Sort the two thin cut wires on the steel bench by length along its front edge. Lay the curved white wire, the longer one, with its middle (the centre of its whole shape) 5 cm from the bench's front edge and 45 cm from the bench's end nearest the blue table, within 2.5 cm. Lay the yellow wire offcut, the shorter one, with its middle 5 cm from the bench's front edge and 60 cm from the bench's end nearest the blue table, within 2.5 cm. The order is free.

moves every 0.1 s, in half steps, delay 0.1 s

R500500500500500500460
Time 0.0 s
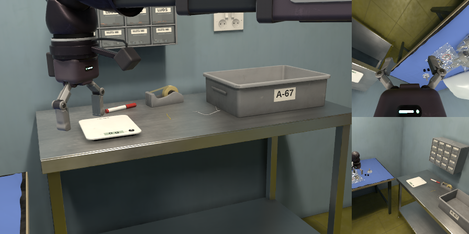C516 R464538392500600500458500409070e486489379

R502500516500494498460
R505500545499486496460
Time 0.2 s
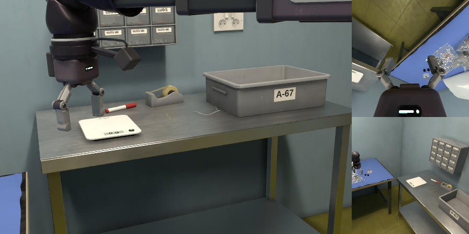C516 R464537393500600500459500409062e486489380

R510500580497476491460
R514500611496466489468
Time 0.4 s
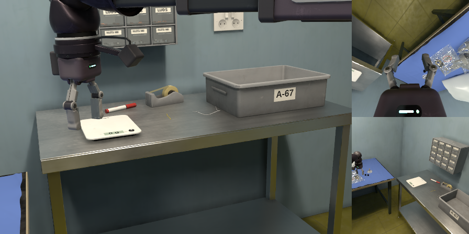C516 R465537401503600499467500406036e485489388

R517498630496458487500
R518498634498456486500
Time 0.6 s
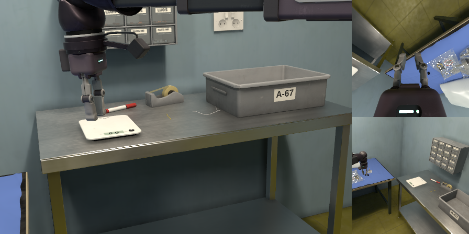C516 R466537415508600498482499402018e483489401

R518496634500458486500
R519496632500458486500
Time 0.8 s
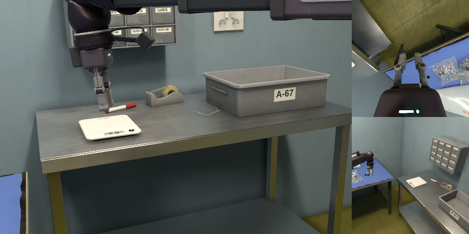C516 R468537429513599499498500400018e481489413

R518496634502456486500
R516496634504458484500
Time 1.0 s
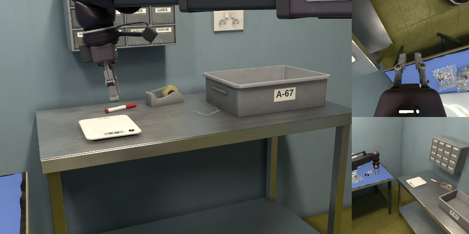C516 R470537444517598502514499401018e480489426

R516496634504458484500
R518494634504456486500
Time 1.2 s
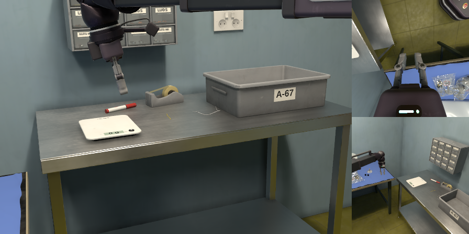C516 R472536458522597506529499404018e479489437

R520492634506456487500
R518492634508456487500
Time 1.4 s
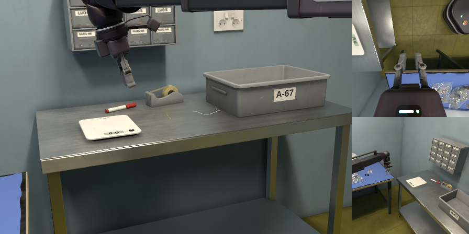C516 R474536473525596512544499410018e479489449

R517492632510456487500
R518490634510456489500
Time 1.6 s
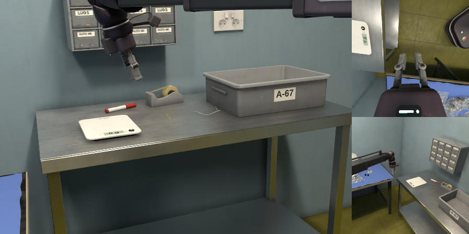C516 R476535487527594519558499419018e479489459

R518490634512456490500
R520490634512456490500
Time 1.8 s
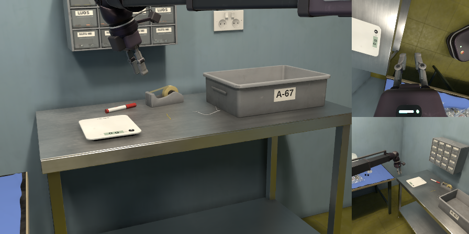C516 R477534502527593526570500429018e480489469

R518490634512456490500
R518488634513456492500
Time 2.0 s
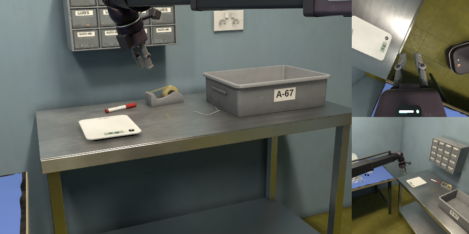C516 R479533516526591534581499441018e482489479

R520488634515456494500
R521488633515456494500
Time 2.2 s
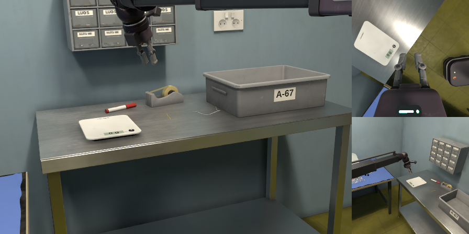C516 R482532531522588542589500455018e485489489

R519486632515456496500
R519486632515456496500
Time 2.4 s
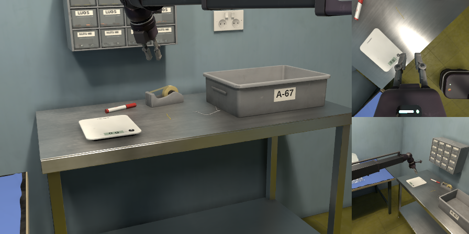C516 R484531545516586549595500470018e489489500

R519484632514456498500
R519486632514458500500
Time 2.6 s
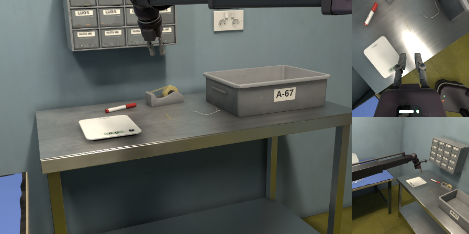C516 R486529559508583555599500486018e494489510

R521484633516456500500
R521484633516456500500
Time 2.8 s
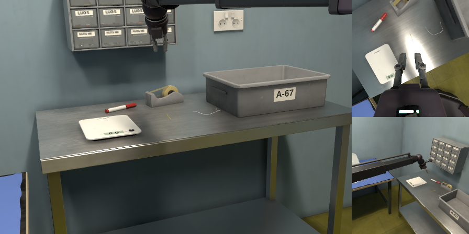C516 R488528574500580560600500501018e500489522

R518486612514464502500
R512490581510474503500
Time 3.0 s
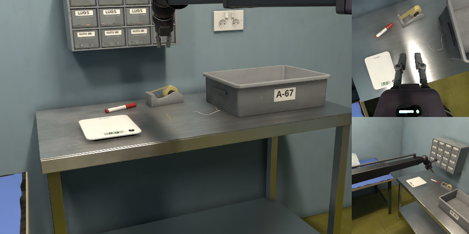C516 R490526587491577563599499515018e505489533

R504492543506484503500
R502496514504494501500
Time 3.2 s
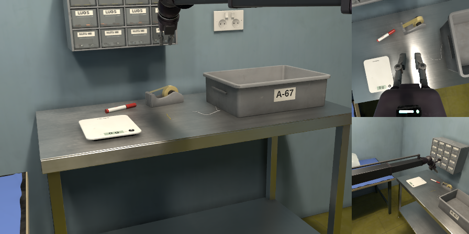C516 R491526592486576564598500521018e508489538

R498498500
hold
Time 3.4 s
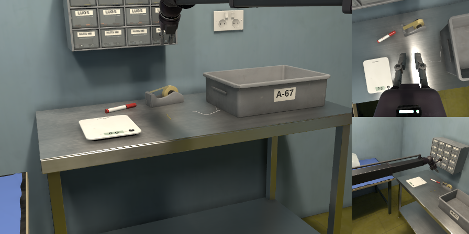C516 R491525592486576564598500522018e508489538

R498500500
R500502500
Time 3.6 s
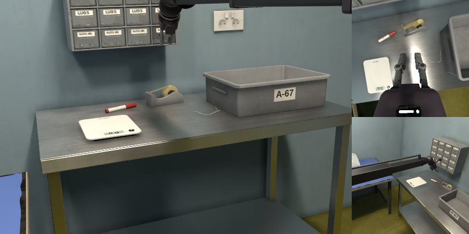C516 R491525592486575564598500522018e508489538

R500510500e500510500
R500520500e500522500
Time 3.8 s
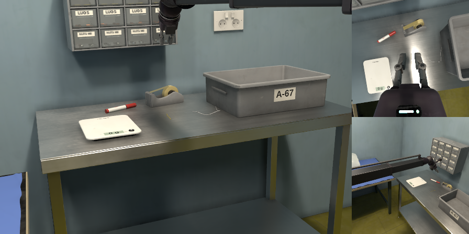C516 R491526592486575564598500522018e508490538

R500532500e500532500
R500542500e500540500
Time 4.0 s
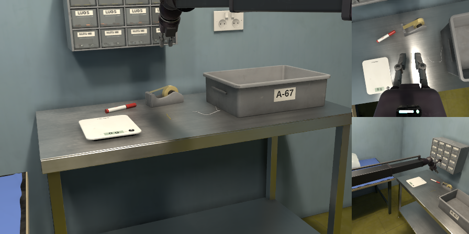C516 R491529592486575564598500522018e508493538

R498550500e500544502
R498556500e499544506
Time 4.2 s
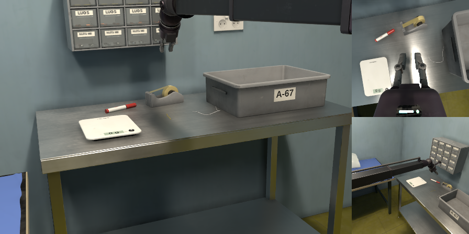C516 R491535592486576564598500522018e508498538

R500558500e499544506
R500554500e500544502
